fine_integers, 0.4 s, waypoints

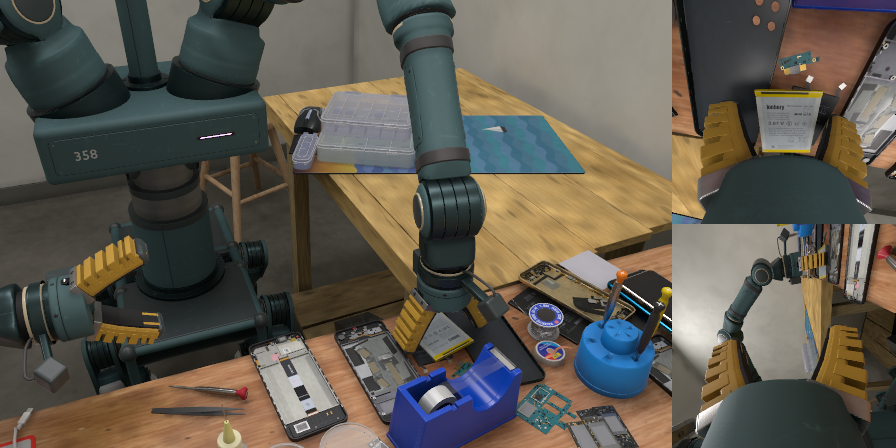R 581 -57 145, 0 100 0, 0 0 -100, 75. L 640 299 15, 2 5 -100, 4 -100 -5, 76. Camera 1128 -37 566, -78 29 -55, 35 94 0
58075,-5653,14478,-15708,-24,25,7463,64003,29854,1548,-30871,-582,-334,7564

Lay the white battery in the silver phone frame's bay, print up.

58088,-5654,14464,-15706,-23,27,7388,64212,28319,1441,-30872,-583,-334,7494
